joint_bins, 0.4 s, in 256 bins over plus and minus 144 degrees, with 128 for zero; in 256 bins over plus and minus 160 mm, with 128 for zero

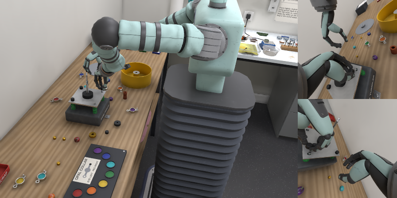R joints 47 27 -44 93 61 -82 46, 514 -38 158, 0 0 -100, 82 57 0, 25, tips 13 21 104, 20 57 105, 5 58 105. L joints 94 41 -117 110 41 -43 105, 443 56 136, -1 1 -100, -83 56 1, 8, tips 13 -28 104, 21 -50 105, 5 -48 105. Torso joints 344. Base. Camera 99 1081 822, 10 -82 -57, -98 -17 7

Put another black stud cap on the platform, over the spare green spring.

128 128 128 128 128 128 128 79 128 128 128 128 128 128 128 128 128 127 126 128 126 127 129 127 0 128 128 128 127 129 128 128 128 128 126 128 128 128
